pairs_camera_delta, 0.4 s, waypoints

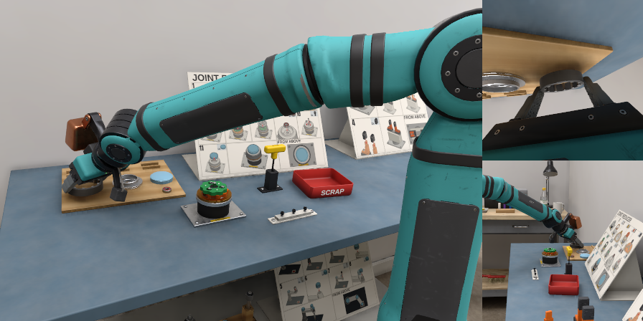R -359 48 805, -65 41 64, -59 26 -77, 77. Camera 1258, 8 -93 -37

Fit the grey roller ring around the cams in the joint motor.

position x=+63 y=-37 z=-23 rotation rx=-0.1 ry=+1.1 rz=+0.5 grip=-10
